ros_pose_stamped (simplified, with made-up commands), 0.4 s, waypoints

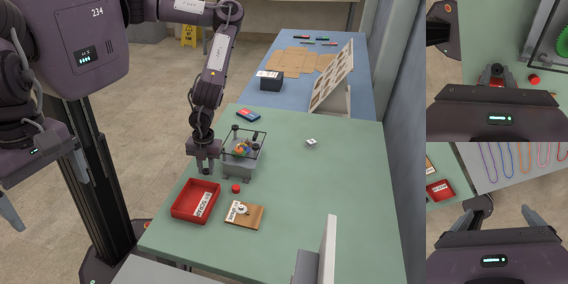R 417 -359 360, 0 0 -100, 0 -100 0, 110. L 377 127 40, 0 0 -100, 95 30 0, 25. Base. Camera 845 -512 711, -46 68 -58, 85 53 -5
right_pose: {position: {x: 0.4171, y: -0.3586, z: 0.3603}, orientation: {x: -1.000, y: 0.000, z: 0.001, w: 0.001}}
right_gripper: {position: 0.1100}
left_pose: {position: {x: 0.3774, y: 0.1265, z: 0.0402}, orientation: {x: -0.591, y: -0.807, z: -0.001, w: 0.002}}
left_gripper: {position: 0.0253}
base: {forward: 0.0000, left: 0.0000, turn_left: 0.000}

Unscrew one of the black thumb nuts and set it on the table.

right_pose: {position: {x: 0.4166, y: -0.3588, z: 0.3601}, orientation: {x: -1.000, y: 0.000, z: 0.001, w: 0.000}}
left_pose: {position: {x: 0.3774, y: 0.1265, z: 0.0162}, orientation: {x: -0.628, y: -0.778, z: -0.001, w: 0.000}}
left_gripper: {position: 0.0383}
base: {forward: 0.0001, left: -0.0001, turn_left: 0.000}
